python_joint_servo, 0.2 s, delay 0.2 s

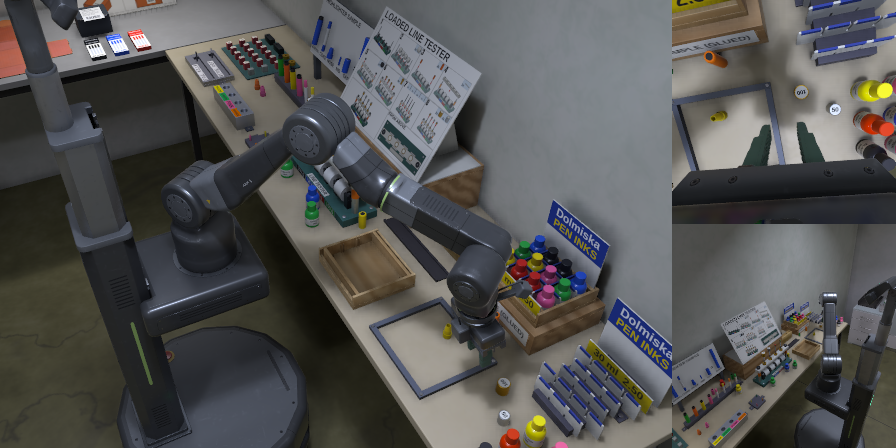R joints 57 56 46 10 71 -55, 409 -602 105, 19 -1 -98, -8 -100 -1, 33. Torso joints 404. Base. Camera -170 -1174 1088, 33 68 -65, 89 -45 -1
arm.servo_j([1.003, 0.984, 0.808, 0.170, 1.240, -0.965])
arm.gripper.move(0.033)
torso.move(0.404)
base.move(0.000, 0.000, 0.000)

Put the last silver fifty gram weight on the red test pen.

arm.servo_j([1.074, 1.229, 0.400, 0.179, 1.412, -1.086])
